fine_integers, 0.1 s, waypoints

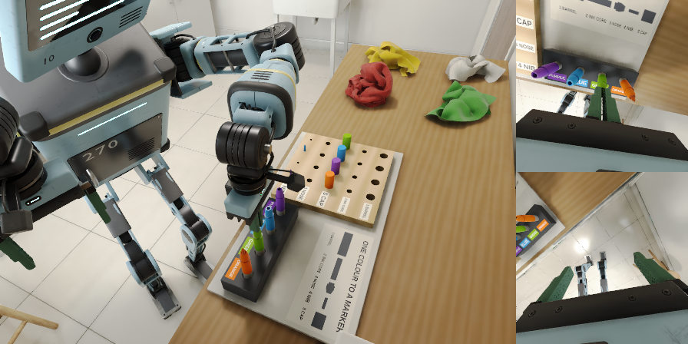R 461 -196 290, 0 0 -100, 0 -100 0, 110. L 566 89 154, 0 1 -100, 41 -91 -1, 4. Base. Camera 910 -143 702, -58 42 -70, 66 75 -9
46061,-19640,29027,-31415,6,-15,11000,56605,8850,15410,-30668,-6495,-22,438,0,0,0

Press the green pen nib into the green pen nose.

46111,-19590,29043,-31415,5,-15,11000,56604,8851,14410,-30716,-6515,-89,46,-1,1,0
